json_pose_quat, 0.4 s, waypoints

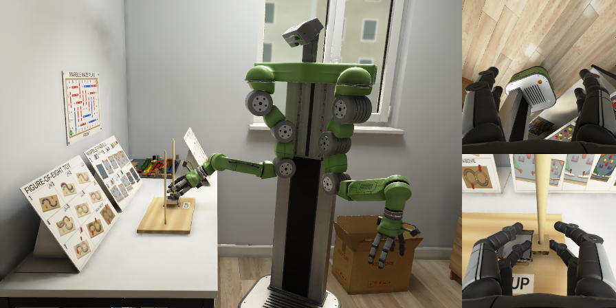R 283 -518 827, 44 -69 -57, -84 -54 0, 50, tips 18 -33 146, 18 33 147, -18 23 149, -18 -22 149. L 246 397 751, 0 0 -100, 91 -41 0, 126, tips 18 74 147, 18 -74 147, -18 -74 147, -18 74 147. Base. Camera 1482 398 1350, -87 -45 -22, -47 88 4
{"right": {"position": [0.283, -0.518, 0.827], "rotation": [0.222, 0.779, -0.424, 0.406], "gripper": 0.050, "thumb": [0.018, -0.033, 0.146], "index": [0.018, 0.033, 0.147], "middle": [-0.018, 0.023, 0.149], "ring": [-0.018, -0.022, 0.149]}, "left": {"position": [0.246, 0.397, 0.751], "rotation": [0.000, -0.838, -0.545, 0.000], "gripper": 0.126, "thumb": [0.018, 0.074, 0.147], "index": [0.018, -0.074, 0.147], "middle": [-0.018, -0.074, 0.147], "ring": [-0.018, 0.074, 0.147]}, "base": [0.000, 0.000, 0.000]}

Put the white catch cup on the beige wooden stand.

{"right": {"position": [0.283, -0.517, 0.816], "rotation": [0.221, 0.779, -0.425, 0.405], "middle": [-0.018, 0.010, 0.145], "ring": [-0.018, -0.010, 0.145]}}
